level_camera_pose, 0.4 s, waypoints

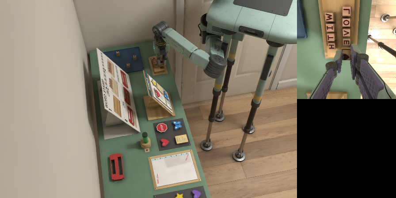R 6 1440 1415, 0 100 0, 98 0 18, 15. Base. Camera 2316, -4 79 62, 100 5 0
R502860604500600500598500518015 B500500500

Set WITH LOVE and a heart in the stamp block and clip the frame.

R502863604500600500598500518009
